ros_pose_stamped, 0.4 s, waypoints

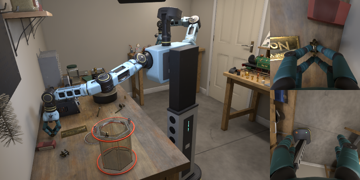R 438 -331 300, -1 0 -100, 1 -100 0, 112, tips 19 -66 131, 19 66 131, -19 66 131, -19 -66 131. L 161 816 30, 2 14 -99, 27 95 14, 8, tips 19 10 130, 19 -14 131, -19 -7 131, -19 4 131. Base. Camera -894 964 642, 75 -54 -38, -60 -80 -6
right_pose: {position: {x: 0.4380, y: -0.3314, z: 0.3000}, orientation: {x: 1.000, y: 0.004, z: -0.004, w: 0.002}}
right_gripper: {position: 0.1117}
right_thumb: {thumb_x: 0.0186, thumb_y: -0.0659, thumb_z: 0.1311}
right_index: {index_x: 0.0186, index_y: 0.0657, index_z: 0.1312}
right_middle: {middle_x: -0.0186, middle_y: 0.0657, middle_z: 0.1312}
right_ring: {ring_x: -0.0186, ring_y: -0.0657, ring_z: 0.1312}
left_pose: {position: {x: 0.1609, y: 0.8155, z: 0.0305}, orientation: {x: -0.138, y: -0.988, z: -0.070, w: 0.001}}
left_gripper: {position: 0.0078}
left_thumb: {thumb_x: 0.0186, thumb_y: 0.0104, thumb_z: 0.1304}
left_index: {index_x: 0.0186, index_y: -0.0137, index_z: 0.1308}
left_middle: {middle_x: -0.0186, middle_y: -0.0067, middle_z: 0.1308}
left_ring: {ring_x: -0.0186, ring_y: 0.0038, ring_z: 0.1309}
base: {forward: 0.0000, left: 0.0000, turn_left: 0.000}

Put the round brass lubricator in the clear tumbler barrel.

right_pose: {position: {x: 0.4380, y: -0.3321, z: 0.2998}, orientation: {x: 1.000, y: 0.004, z: -0.004, w: 0.001}}
right_thumb: {thumb_x: 0.0186, thumb_y: -0.0658, thumb_z: 0.1312}
left_pose: {position: {x: 0.2467, y: 0.7450, z: 0.1485}, orientation: {x: -0.147, y: -0.988, z: -0.040, w: 0.002}}
left_gripper: {position: 0.0000}
left_thumb: {thumb_x: 0.0186, thumb_y: -0.0008, thumb_z: 0.1250}
left_index: {index_x: 0.0186, index_y: 0.0063, index_z: 0.1218}
left_middle: {middle_x: -0.0186, middle_y: 0.0107, middle_z: 0.1215}
left_ring: {ring_x: -0.0186, ring_y: -0.0158, ring_z: 0.1199}
